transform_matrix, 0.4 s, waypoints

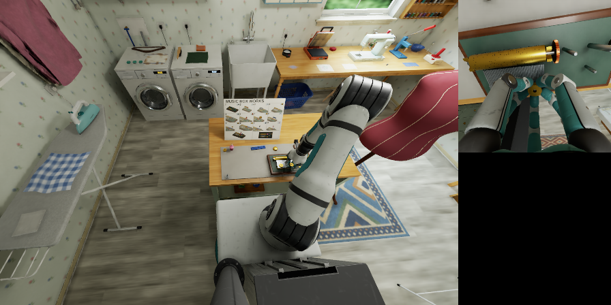R 428 -254 72, 0 0 -100, -89 -45 0, 21, tips 0 -18 147, 17 -6 146, 11 15 146, -11 15 146, -17 -6 146. Base. Camera 3 194 941, 53 -5 -84, -9 -100 1
matrix: 0.454 -0.891 0.002 0.428 -0.891 -0.454 -0.003 -0.254 0.004 0.000 -1.000 0.072; gripper: 0.021; thumb: 0.000 -0.018 0.147; index: 0.017 -0.006 0.146; middle: 0.011 0.015 0.146; ring: -0.011 0.015 0.146; little: -0.017 -0.006 0.146
base: 0.000 0.000 0.000

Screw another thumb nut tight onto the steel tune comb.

matrix: -0.316 -0.949 0.001 0.428 -0.949 0.316 -0.004 -0.255 0.003 -0.002 -1.000 0.072; thumb: 0.000 -0.019 0.147; index: 0.017 -0.007 0.146; middle: 0.011 0.016 0.146; ring: -0.012 0.015 0.146; little: -0.018 -0.006 0.146
